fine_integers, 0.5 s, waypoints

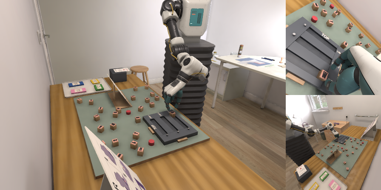R 590 -254 79, -2 2 -100, 35 -94 -2, 14, tips 15 26 124, 16 68 125, 7 43 70, -10 41 61, -22 40 55. Base. Camera 1378 -479 534, -89 9 -44, 9 100 2
59025,-25386,7873,-30695,-5552,269,1444,1545,2589,12370,1561,6795,12507,666,4270,7045,-1022,4129,6077,-2180,3976,5485,0,0,0

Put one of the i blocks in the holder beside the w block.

40866,-33275,8103,-31393,367,47,1488,1559,2585,12373,1511,6815,12504,621,4323,7372,-1010,3982,6548,-2108,3911,5939,-5,-2,6
